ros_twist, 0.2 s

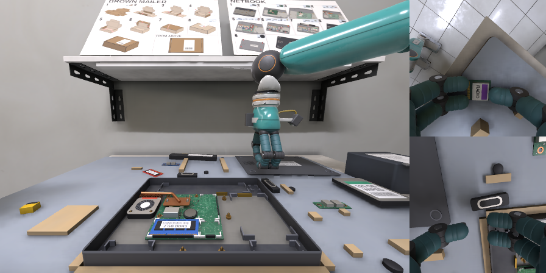R 523 -146 856, 0 0 -100, -100 5 0, 20, tips 0 -19 130, 12 18 131, -12 18 131. L 326 376 806, 1 -1 -100, 83 56 0, 20, tips 0 20 129, 12 -17 130, -12 -17 130. Base. Head 0 8. Camera 189 0 978, 99 0 -14, 0 -100 0

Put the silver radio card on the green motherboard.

right_twist: {linear: {x: 0.000, y: 0.000, z: 0.000}, angular: {x: 0.00, y: 0.00, z: 0.00}}
right_gripper: {position: 0.020}
right_thumb: {thumb_x: 0.000, thumb_y: 0.000, thumb_z: 0.000}
right_index: {index_x: 0.000, index_y: 0.000, index_z: 0.000}
right_middle: {middle_x: 0.000, middle_y: 0.000, middle_z: 0.000}
left_twist: {linear: {x: 0.001, y: 0.002, z: 0.014}, angular: {x: 0.00, y: 0.00, z: 0.00}}
left_gripper: {position: 0.005}
left_thumb: {thumb_x: 0.000, thumb_y: 0.000, thumb_z: 0.000}
left_index: {index_x: 0.000, index_y: 0.000, index_z: 0.000}
left_middle: {middle_x: 0.000, middle_y: 0.000, middle_z: 0.000}
cmd_vel: {linear: {x: 0.000, y: 0.000}, angular: {z: 0.00}}
head: {pan: 0.00, tilt: 0.00}
